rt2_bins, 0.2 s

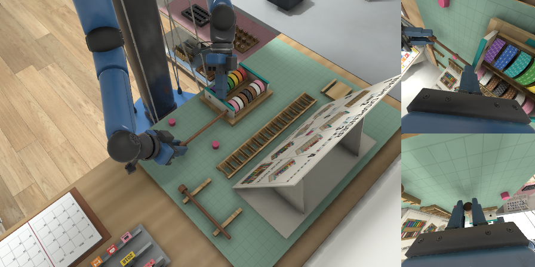R 441 -263 54, 0 64 -76, -100 1 0, 21. L 406 -60 94, 47 -48 -74, 0 84 -55, 0. Base. Camera 856 -507 832, -44 34 -83, 67 74 -5

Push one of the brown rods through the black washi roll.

0 128 132 128 128 128 128 255 128 128 128 128 128 128 255 128 128 128
